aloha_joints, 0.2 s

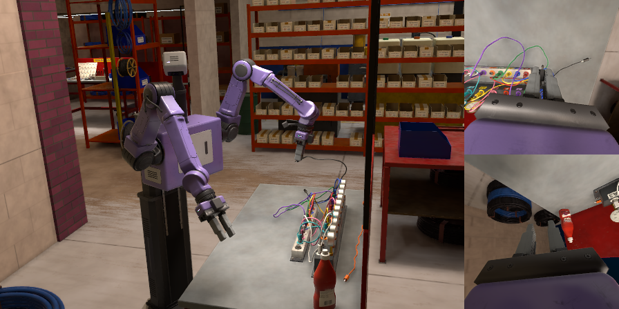R joints 153 -2 -7 120 -22 12 20, 574 -291 187, 68 -6 -73, 9 100 0, 27. L joints 167 7 -21 113 22 -76 15, 391 374 245, -17 -11 -98, -29 96 -6, 13. Torso joints 677. Base. Camera 1528 -1254 859, -66 70 -29, 73 68 -5
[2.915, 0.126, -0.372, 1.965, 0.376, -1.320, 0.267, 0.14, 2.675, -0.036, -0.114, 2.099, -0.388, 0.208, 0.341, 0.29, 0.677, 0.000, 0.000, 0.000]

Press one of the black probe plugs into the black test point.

[2.856, 0.203, -0.233, 1.905, 0.334, -1.412, 0.406, 0.00, 2.678, -0.035, -0.114, 2.099, -0.388, 0.206, 0.341, 0.29, 0.676, 0.000, 0.000, 0.000]
